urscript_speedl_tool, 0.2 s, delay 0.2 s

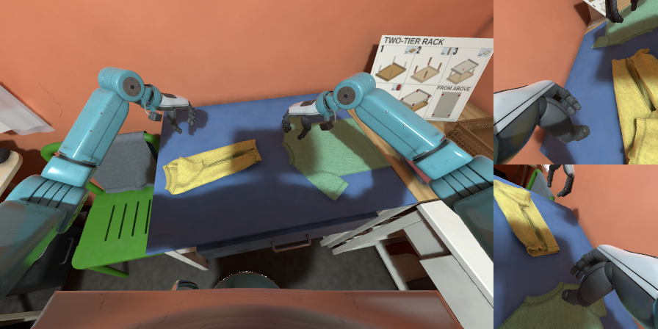R 160 432 436, 0 100 0, -71 0 71, 35, tips 15 22 124, 21 72 126, 4 72 126. L -210 421 458, 0 100 0, -58 0 -82, 35, tips 15 -22 124, 21 -72 126, 5 -72 125. Base. Head 0 55. Camera 1315, 0 82 57, 100 0 0

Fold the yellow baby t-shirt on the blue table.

speedl(in_tool([0.000, 0.000, 0.000, 0.00, 0.00, 0.00]), a=5) # right
rq_move(163) # right
set_thumb([0.000, 0.000, 0.000]) # right
set_index([0.000, 0.000, 0.000]) # right
set_middle([0.000, 0.000, 0.000]) # right
speedl(in_tool([0.000, 0.000, 0.000, 0.00, 0.00, 0.00]), a=5) # left
rq_move(162) # left
set_thumb([0.000, 0.000, 0.000]) # left
set_index([0.000, 0.000, 0.000]) # left
set_middle([0.000, 0.000, 0.000]) # left
set_base([0.011, 0.004, -0.02])
set_head([0.00, 0.00])
